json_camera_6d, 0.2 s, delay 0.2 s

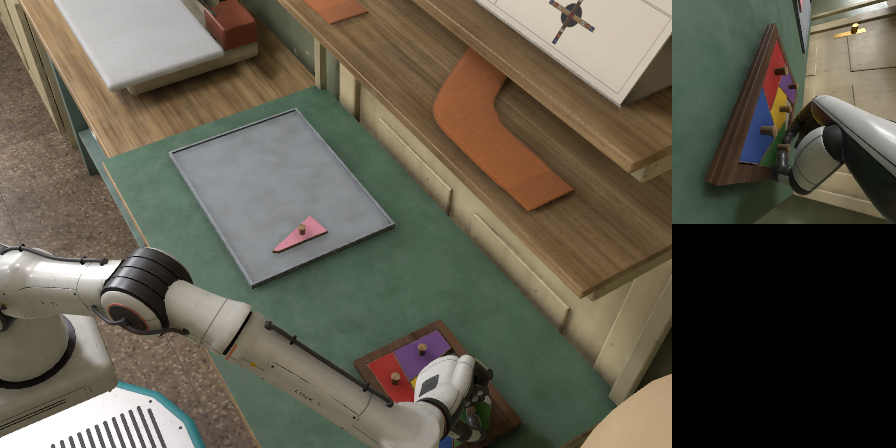R 242 324 1277, 68 44 59, -11 -74 67, 2, tips 24 48 155, 26 81 157, 9 61 102, -14 58 90, -30 56 81. Camera 1980, 0 -68 -73
{"arm": {"position": [0.242, 0.324, 1.277], "rotation": [-0.727, 0.517, 0.451, -0.110, -0.737, 0.667], "gripper": 0.002, "thumb": [0.024, 0.048, 0.155], "index": [0.026, 0.081, 0.157], "middle": [0.009, 0.061, 0.102], "ring": [-0.014, 0.058, 0.090], "little": [-0.030, 0.056, 0.081]}}

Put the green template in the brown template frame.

{"arm": {"position": [0.242, 0.325, 1.276], "rotation": [-0.728, 0.517, 0.451, -0.109, -0.736, 0.668], "gripper": 0.005, "thumb": [0.024, 0.046, 0.155], "index": [0.026, 0.084, 0.157], "middle": [0.009, 0.061, 0.101], "ring": [-0.014, 0.058, 0.090], "little": [-0.030, 0.056, 0.082]}}
